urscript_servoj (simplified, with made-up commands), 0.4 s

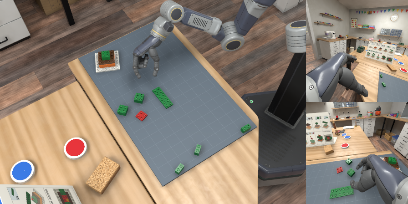R joints 49 25 -6 99 33 -80 22, 513 -429 100, 44 45 -77, 72 -69 1, 26, tips 15 19 124, 15 75 125, 7 44 74, -10 40 66, -22 39 59. L joints -74 65 69 144 -24 -91 -8, 427 105 286, 51 -57 -64, -85 -42 -30, 96, tips 15 12 123, 21 -106 124, 4 -106 125, -13 -107 122, -28 -104 102. Torso joints 587. Base. Camera 1055 90 1125, -39 -35 -85, -63 78 -4
right: servoj([0.8543, 0.4407, -0.1097, 1.7232, 0.5679, -1.3910, 0.3898])
right: rq_move(186)
right: set_thumb([0.015, 0.019, 0.124])
right: set_index([0.015, 0.075, 0.125])
right: set_middle([0.007, 0.044, 0.074])
right: set_ring([-0.010, 0.040, 0.066])
right: set_little([-0.022, 0.039, 0.059])
left: servoj([-1.2902, 1.1383, 1.2014, 2.5205, -0.4147, -1.5878, -0.1381])
left: rq_move(0)
left: set_thumb([0.015, 0.012, 0.123])
left: set_index([0.021, -0.106, 0.124])
left: set_middle([0.004, -0.106, 0.125])
left: set_ring([-0.013, -0.107, 0.122])
left: set_little([-0.028, -0.104, 0.102])
set_torso([0.587])
set_base([0.000, 0.000, 0.0000])

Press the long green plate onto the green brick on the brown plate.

right: servoj([0.8560, 0.4748, -0.1312, 1.6392, 0.7353, -1.4784, 0.1720])
right: set_thumb([0.016, 0.018, 0.124])
right: set_ring([-0.010, 0.040, 0.065])
right: set_little([-0.022, 0.040, 0.059])
set_base([0.000, 0.000, 0.0001])
